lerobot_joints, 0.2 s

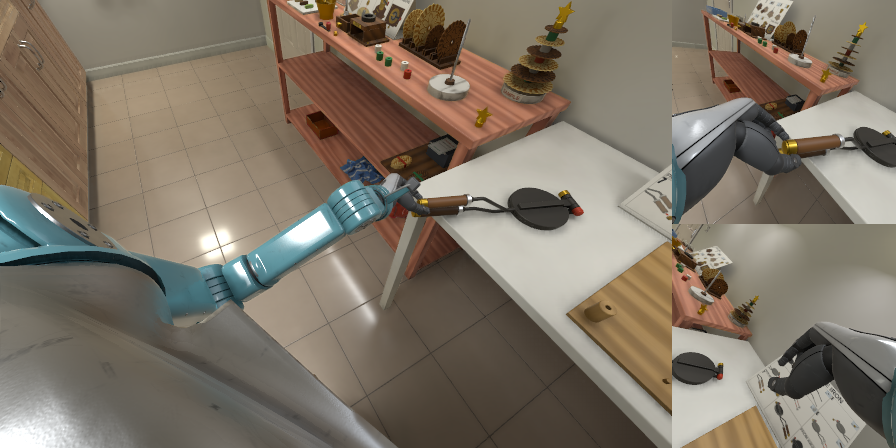R joints 51 24 -8 111 30 -80 8, 624 -241 290, 49 11 -87, 84 19 50, 12, tips 15 28 124, 15 67 126, 6 44 74. L joints 19 17 -21 112 -1 -61 96, 573 151 68, 53 -62 -58, -70 -70 11, 16, tips 15 -26 125, 15 -69 126, 6 -43 74. Torso joints 274. Base. Head 38 52. Camera 140 46 522, 48 38 -79, 62 -79 0
{"right_j1.pos": 51.2, "right_j2.pos": 24.2, "right_j3.pos": -7.7, "right_j4.pos": 111.2, "right_j5.pos": 30.2, "right_j6.pos": -80.0, "right_j7.pos": 8.4, "right_grip.pos": 13, "right_thumb_x.pos": 14.9, "right_thumb_y.pos": 28.1, "right_thumb_z.pos": 124.1, "right_index_x.pos": 15.0, "right_index_y.pos": 67.1, "right_index_z.pos": 126.0, "right_middle_x.pos": 6.1, "right_middle_y.pos": 43.5, "right_middle_z.pos": 74.1, "left_j1.pos": 18.7, "left_j2.pos": 16.9, "left_j3.pos": -20.8, "left_j4.pos": 112.5, "left_j5.pos": -0.8, "left_j6.pos": -60.6, "left_j7.pos": 96.1, "left_grip.pos": 16, "left_thumb_x.pos": 15.4, "left_thumb_y.pos": -25.6, "left_thumb_z.pos": 124.7, "left_index_x.pos": 15.1, "left_index_y.pos": -69.0, "left_index_z.pos": 125.5, "left_middle_x.pos": 6.3, "left_middle_y.pos": -43.4, "left_middle_z.pos": 74.3, "t1.pos": 274.4, "forward.pos": 0.0, "left.pos": 0.0, "turn_left.pos": 0.0, "pan.pos": 38.0, "tilt.pos": 52.4}

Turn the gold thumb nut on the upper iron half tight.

{"right_j1.pos": 51.2, "right_j2.pos": 24.2, "right_j3.pos": -7.7, "right_j4.pos": 111.2, "right_j5.pos": 30.2, "right_j6.pos": -80.0, "right_j7.pos": 8.4, "right_grip.pos": 13, "right_thumb_x.pos": 14.9, "right_thumb_y.pos": 28.0, "right_thumb_z.pos": 124.8, "right_index_x.pos": 15.6, "right_index_y.pos": 66.8, "right_index_z.pos": 126.0, "right_middle_x.pos": 6.0, "right_middle_y.pos": 43.9, "right_middle_z.pos": 74.0, "left_j1.pos": 18.8, "left_j2.pos": 17.0, "left_j3.pos": -20.7, "left_j4.pos": 112.2, "left_j5.pos": -0.6, "left_j6.pos": -60.4, "left_j7.pos": 96.0, "left_grip.pos": 9, "left_thumb_x.pos": 15.4, "left_thumb_y.pos": -30.6, "left_thumb_z.pos": 124.7, "left_index_x.pos": 15.2, "left_index_y.pos": -63.0, "left_index_z.pos": 125.5, "left_middle_x.pos": 6.0, "left_middle_y.pos": -43.6, "left_middle_z.pos": 74.6, "t1.pos": 274.4, "forward.pos": 0.1, "left.pos": -0.2, "turn_left.pos": 0.0, "pan.pos": 38.1, "tilt.pos": 52.4}
